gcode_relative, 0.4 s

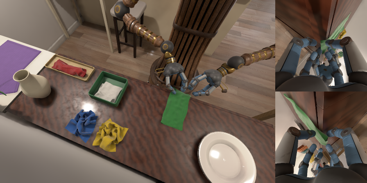R 565 5 12, 65 56 -51, -74 59 -30, 55, tips 0 -37 178, 37 0 178, 0 37 178, -37 0 178. L 531 99 12, 64 -58 -51, 76 57 31, 46, tips 0 32 179, 33 0 179, 0 -33 179, -33 0 179. Base. Camera 1036 -112 745, -44 -15 -88, -35 93 2

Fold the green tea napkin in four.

T1 G91 G1 X-0.8 Y-3.0 Z2.2 A0.0 B0.0 C0.0 S43.3
T1 M100 (thumb) 0.0 3.3 0.6
T1 M100 (index) -3.5 0.0 0.0
T1 M100 (middle) 0.0 -3.5 0.0
T1 M100 (ring) 3.5 0.0 0.0
T2 G91 G1 X0.0 Y0.0 Z0.0 A0.0 B0.0 C0.0 S45.7
